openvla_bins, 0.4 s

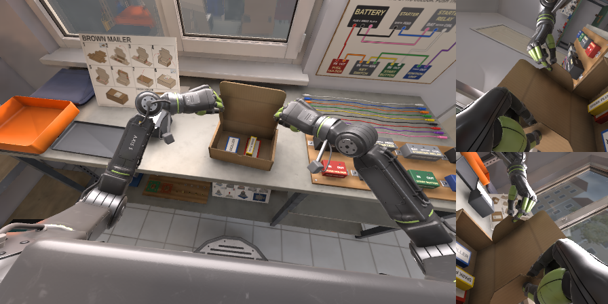R 167 -102 564, -17 -12 98, -77 -61 -21, 0, tips 15 39 123, 17 54 124, 7 45 63, -10 42 57, -22 42 51. L -30 -143 593, 48 0 88, -85 27 46, 0, tips 15 -38 123, 16 -54 124, 7 -45 63, -10 -43 57, -22 -42 51. Base. Head 6 56. Camera 592, 0 -56 -83

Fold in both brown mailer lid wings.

127 135 128 152 135 126 0 128 132 127 128 125 126 128 128 128 128 129 127 128 128 128 126 135 128 152 134 126 0 127 127 128 129 130 128 128 128 128 128 128 128 128 128 128 128 128 128 128 128
